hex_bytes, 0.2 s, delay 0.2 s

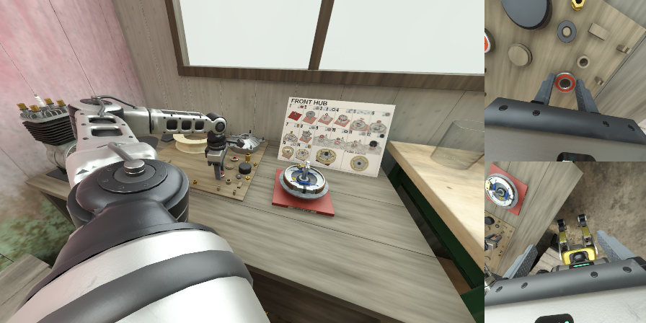R 246 -39 85, 0 100 0, 51 0 -86, 110. L -90 409 513, -1 100 1, -13 0 -99, 39. Base. Head 60 35. Camera 449, 0 57 82, 100 0 0

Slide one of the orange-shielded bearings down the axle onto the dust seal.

8008008008008008000009E384B6BE8017FF672FFB800800800800800
